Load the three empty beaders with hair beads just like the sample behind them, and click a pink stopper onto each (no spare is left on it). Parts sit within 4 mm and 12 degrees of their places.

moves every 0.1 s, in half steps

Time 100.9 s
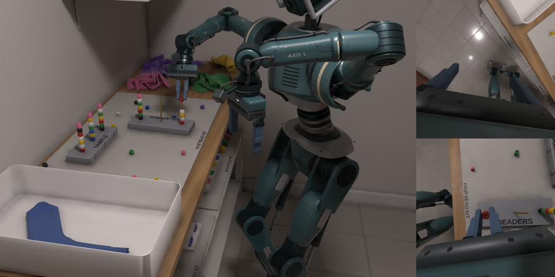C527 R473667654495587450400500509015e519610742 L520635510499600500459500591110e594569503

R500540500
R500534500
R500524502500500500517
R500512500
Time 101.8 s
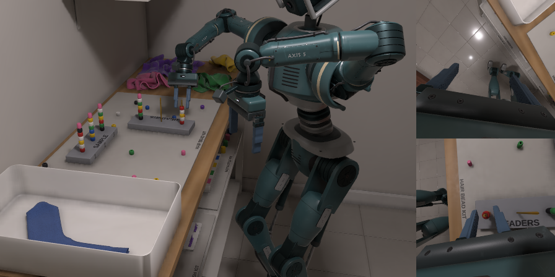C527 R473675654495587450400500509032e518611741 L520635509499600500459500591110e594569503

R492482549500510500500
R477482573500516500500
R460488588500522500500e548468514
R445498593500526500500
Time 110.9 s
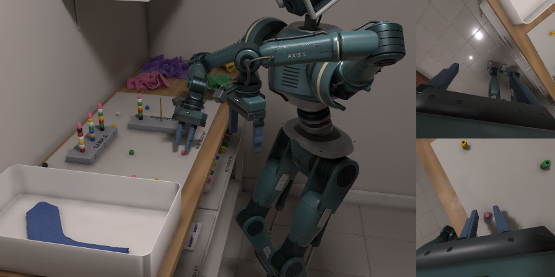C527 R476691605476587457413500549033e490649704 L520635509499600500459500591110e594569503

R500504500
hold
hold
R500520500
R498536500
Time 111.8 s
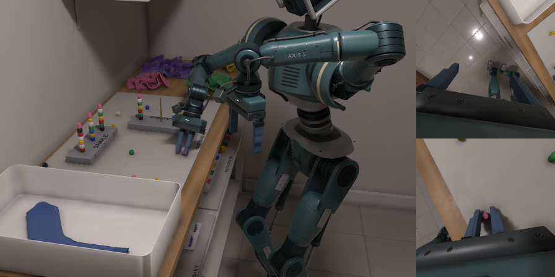C527 R476697605476587456413500549016e492651704 L520635509499600500459500591110e594570503

hold
hold
hold
hold
R504478509500498500500
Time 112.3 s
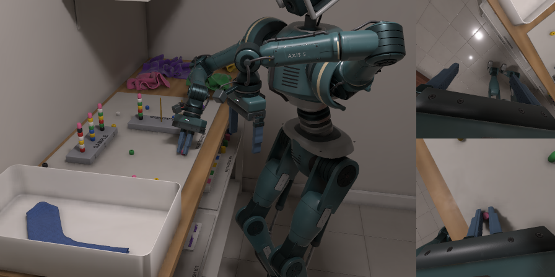C527 R476697605476587456413500549014e492651704 L520635509499600500459500591110e594570503

R506456522500496500500
R507436536500492500500
R506426550500488500500
R504426560500486500500
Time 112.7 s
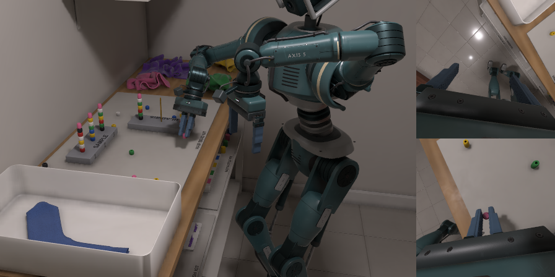C527 R477682614479587455410500543014e492643712 L520635509499600500459500591110e594570503

R501430567500488500500
R498436573500488500500
R497442575500486500500
R496448581502486500500
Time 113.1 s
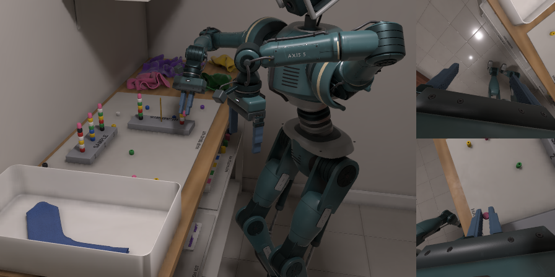C527 R477669631483586453406500534014e501628728 L520635509499600500459500591110e594570503

R495456585502486500500
R494464589500488500500
R494472589500488498500
R494484580500488498500
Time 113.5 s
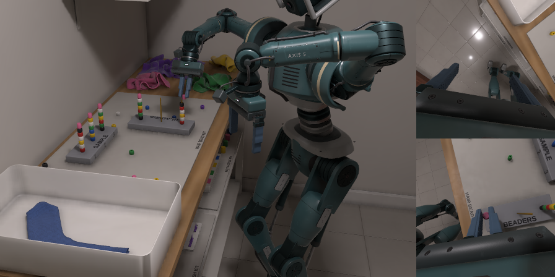C527 R476662648487587452403500526014e518611741 L520635510499600500459500591110e594570503

R492496568500490500500
R494506548500492500500e540476514
R496510530
R497508514502498500500
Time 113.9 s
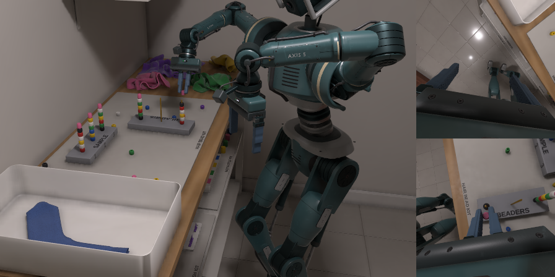C527 R474662659490586451402500520014e527604744 L520635510499600500459500591110e594570503

hold
hold
hold
hold
R497502475
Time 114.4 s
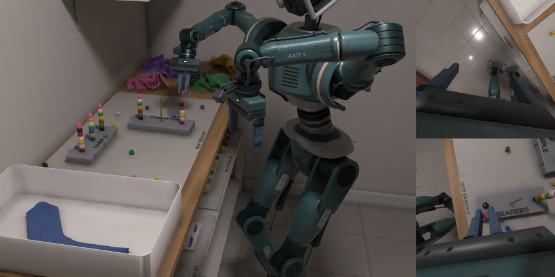C527 R474662659490587451402500520014e527604744 L520635509499600500459500591110e594570503

R493504456
R492510468
R496512489
R500514500
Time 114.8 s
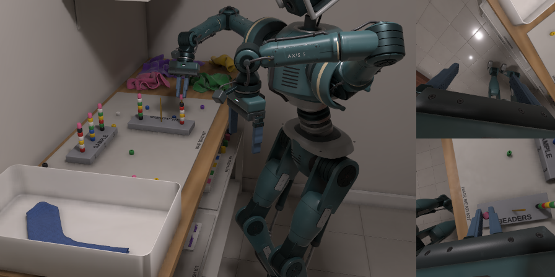C527 R473664653490587452402500520014e520609742 L520635509499600500459500591110e594570503

R502514500
hold
hold
hold
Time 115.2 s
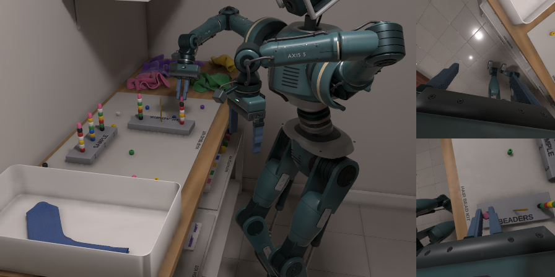C527 R473666653490587451402500520014e520609742 L520635509499600500459500591110e594570503

R500508500
R500518500
R500522500
R500528502
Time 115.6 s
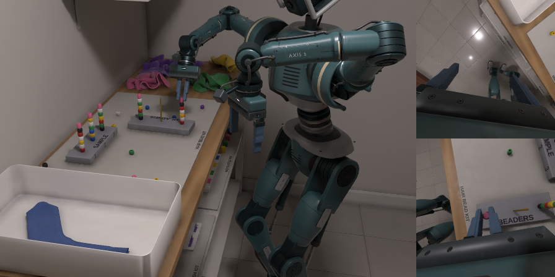C527 R473667653489586450402499520014e520609742 L520634509499600500459500591110e594569503

R500536502
R500542502
R500542500
hold
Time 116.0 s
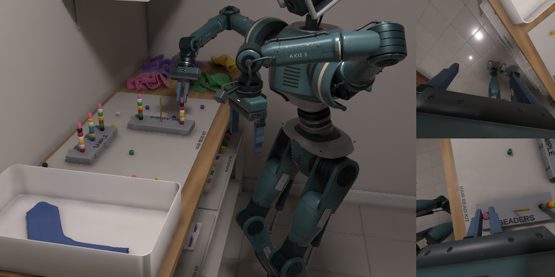C527 R473669653488586450402499520014e521609742 L520635509499600500459500591110e594570503

hold
hold
R500520502
R500510502
R500502502
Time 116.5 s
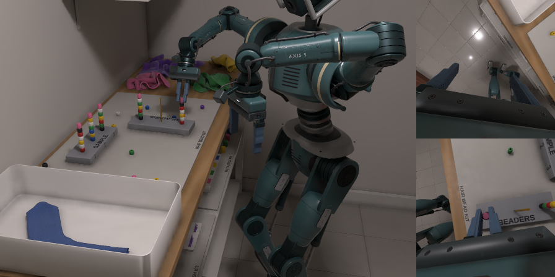C527 R473669653489586450402500520014e520609742 L520635509499600500459500591110e595570503

R500496502
R500494500
hold
hold
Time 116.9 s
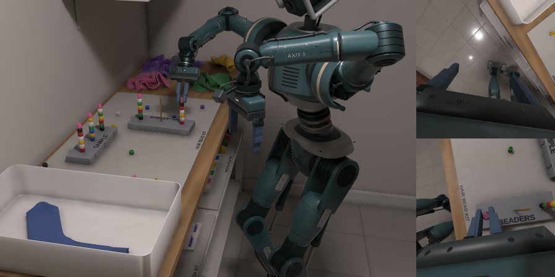C527 R473669653490587451402500520014e520610742 L520635510499600500459500591110e595570503

hold
R500498500
R500500502500500500519
hold
hold
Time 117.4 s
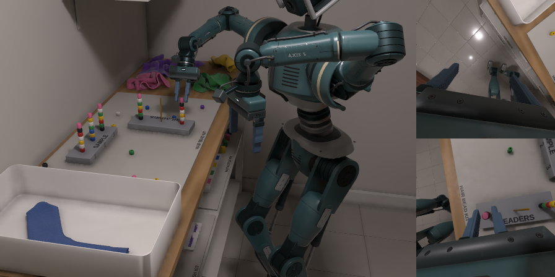C527 R473668653490587451402500520030e520609742 L520635509499600500459500591110e594570503

hold
R504500503
R509486514
R518476530500502500500
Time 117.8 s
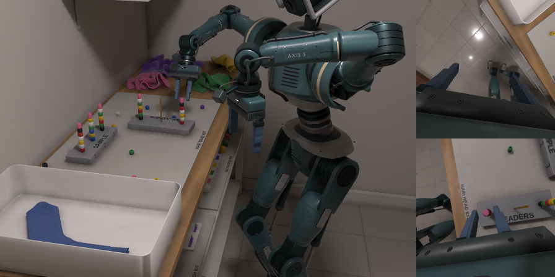C527 R474667655490587451402500520033e522608743 L520635509499600500459500591110e594570503

R530494553500504500500
R535522568500506500500
R515550568500506500500
R488568561500506500500
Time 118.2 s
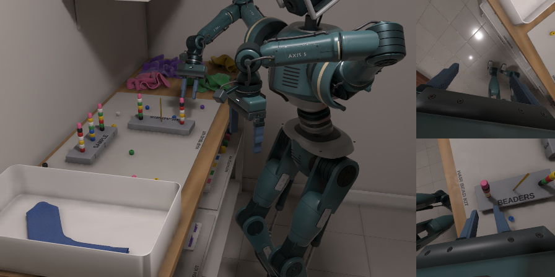C527 R479671668488587451403499524033e535597745 L520635509499600500459500591110e594570503

R461574551500506498500
R447568542500506500500
R445558532500506500500
R451546523
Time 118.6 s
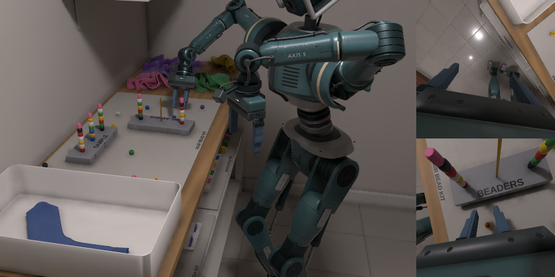C527 R468687678486586452404500529033e529602745 L520635510499600500459500591110e595570503

R462534515500504500500
R478522508
R491512502
R498504502
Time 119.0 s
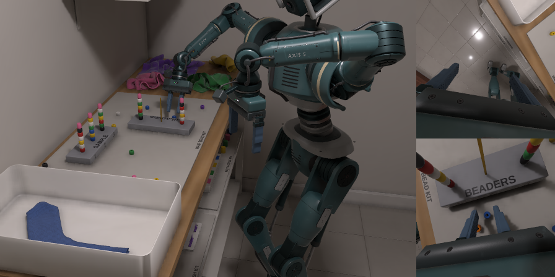C527 R464691679485586452405500530033e525606744 L520635509499600500459500591110e595570503

hold
hold
R500520500
R500538500
R500534500
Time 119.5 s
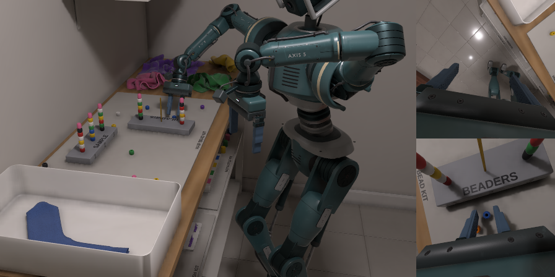C527 R464695679485586452405500530033e523607743 L520635509499600500459500591110e595570503

R500518502502500500474
hold
hold
R500498500
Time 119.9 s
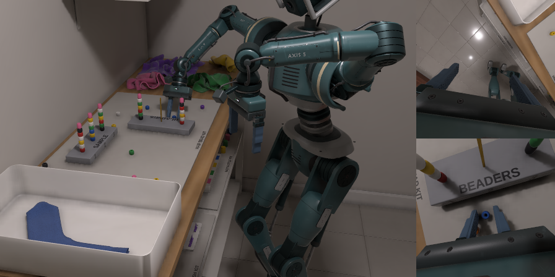C527 R464698679485587453405500530033e522608743 L520635509499600500459500591110e594570503

hold
hold
hold
hold
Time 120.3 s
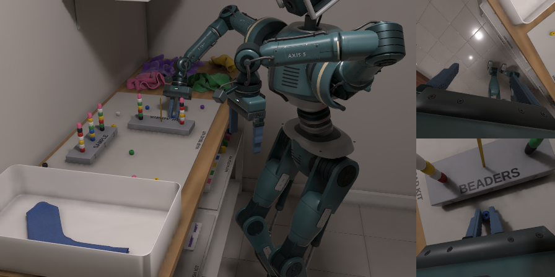C527 R464697679485587453405500530016e523608743 L520635509499600500459500591110e594570503

hold
R499476496
R496448491500498500500
R487424481500494500500
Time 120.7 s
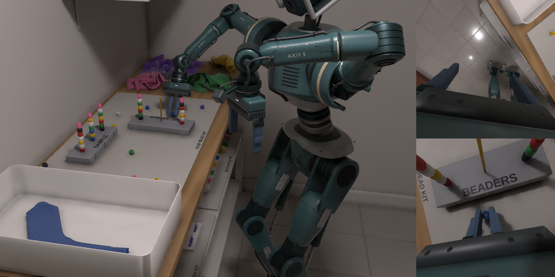C527 R463692679485587453404500529016e524607743 L520635510499600500459500591110e594570503

R479412471498492500500
R475408464500492500500
R471410460500492500500
R473422462500492500500
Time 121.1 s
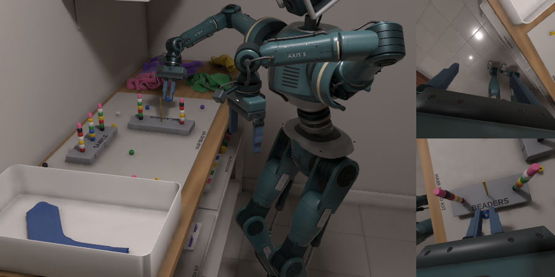C527 R458672671488587452403500524016e522608743 L520635509499600500459500591110e594570503

R478440465500494500500
R484460470498496500500
R488478479
R494490489
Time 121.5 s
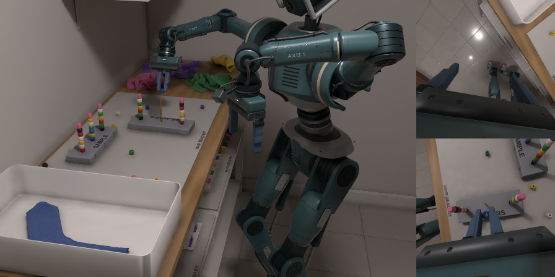C527 R454663665490586451402500520016e517612741 L520635509499600500459500591110e594570503

hold
hold
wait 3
R500502500
hold
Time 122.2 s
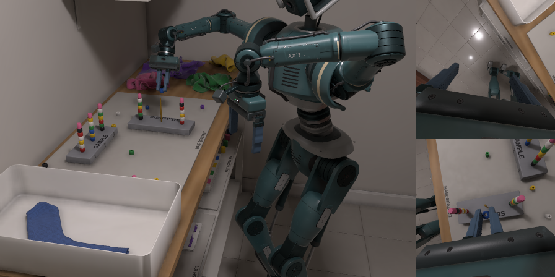C527 R454662664490586451402500520016e517612741 L520635509499600500459500591110e594570503

hold
hold
R497504477
R492508458
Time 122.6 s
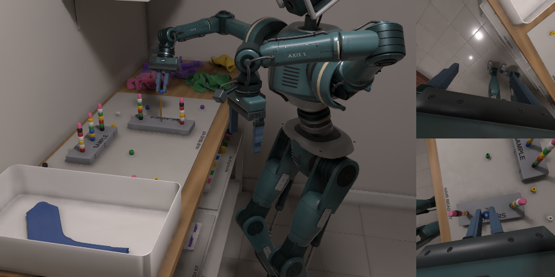C527 R453663661490586451402500520016e515613740 L520635510499600500459500591110e594570503

R494510468
R498512489
R500518500
R500524500
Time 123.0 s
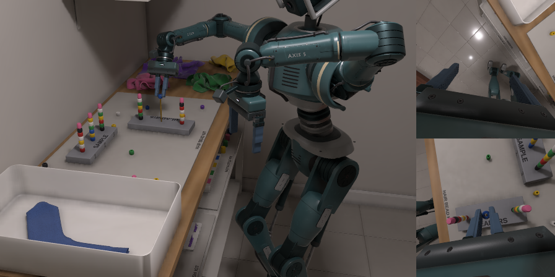C527 R453666658490586451402500520016e512616738 L520635510499600500459500591110e594570503

R500536500
R500548500
R500560500
R498570500
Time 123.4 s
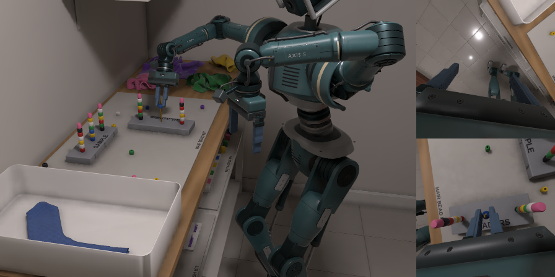C527 R453676658490586451402500520016e512618738 L520635509499600500459500591110e594570503

R498568500
R500558500
R500542500
R500526500502500500517
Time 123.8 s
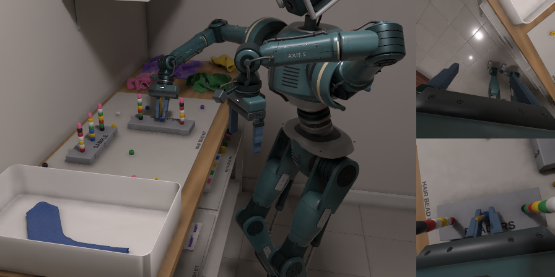C527 R453689658490586451402500520016e510621737 L520635509499600500459500591110e595570503

R500512500
hold
R500500502
hold
hold
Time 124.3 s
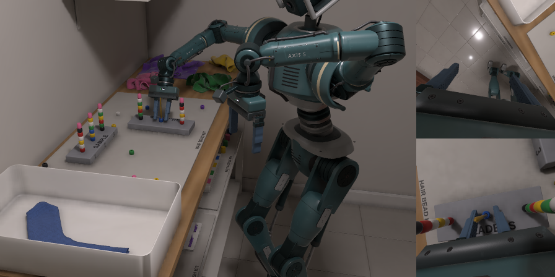C527 R453690659490587451402500520033e510622736 L520635509499600500459500591110e594570503

R500500500
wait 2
R500496522
R496492548500502500500
R476486567500506500500
